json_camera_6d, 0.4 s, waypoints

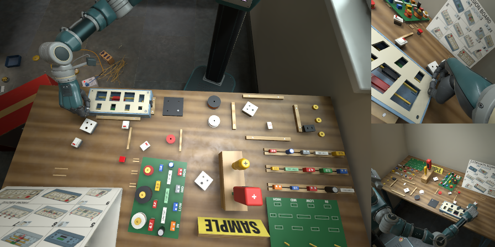R -391 -54 684, 0 40 92, 10 91 -40, 0, tips 17 35 106, 19 56 108, 7 43 69, -10 41 62, -21 40 56. Base. Camera 667, 1 -33 -95
{"arm": {"position": [-0.391, -0.054, 0.684], "rotation": [0.995, -0.093, 0.036, 0.100, 0.911, -0.399], "gripper": 0.000, "thumb": [0.017, 0.035, 0.106], "index": [0.019, 0.056, 0.108], "middle": [0.007, 0.043, 0.069], "ring": [-0.010, 0.041, 0.062], "little": [-0.021, 0.040, 0.056]}, "base": [0.000, 0.000, 0.000]}

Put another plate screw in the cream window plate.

{"arm": {"position": [-0.397, -0.053, 0.684], "rotation": [0.995, -0.093, 0.036, 0.100, 0.911, -0.400], "gripper": 0.001, "thumb": [0.018, 0.036, 0.106], "index": [0.019, 0.054, 0.107], "middle": [0.007, 0.043, 0.069], "ring": [-0.010, 0.040, 0.062], "little": [-0.021, 0.040, 0.056]}, "base": [0.000, 0.000, 0.000]}
